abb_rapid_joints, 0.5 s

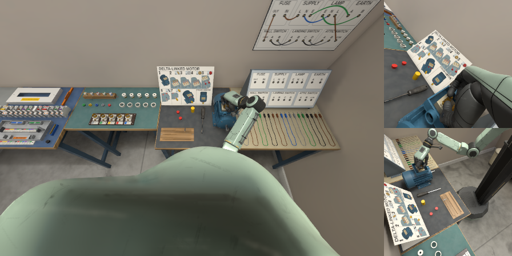R joints 16 23 89 41 -83 -54, 691 -13 195, 15 14 -98, 70 68 21, 4, tips 22 40 129, 24 73 131, 8 52 89, -13 49 79. Torso joints 752. Base. Camera 92 20 914, 46 15 -88, 31 -95 0
MoveAbsJ [15.8,22.6,88.7,40.9,-83.2,-54.2], vmax, fine, tool0;
g_MoveTo 3.8;
Set_thumb [22.3,39.5,128.5];
Set_index [23.9,72.7,130.6];
Set_middle [7.6,52.1,89.0];
Set_ring [-13.5,48.6,79.4];
Set_torso [751.7];
Set_base [0.0,0.0,0.0];

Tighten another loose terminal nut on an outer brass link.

MoveAbsJ [15.7,22.3,88.1,40.9,-82.5,-54.7], vmax, fine, tool0;
g_MoveTo 4.2;
Set_thumb [22.4,39.3,128.4];
Set_index [24.4,72.6,130.6];
Set_middle [7.5,52.2,89.2];
Set_ring [-13.5,48.6,78.7];
Set_base [-0.1,0.0,0.0];
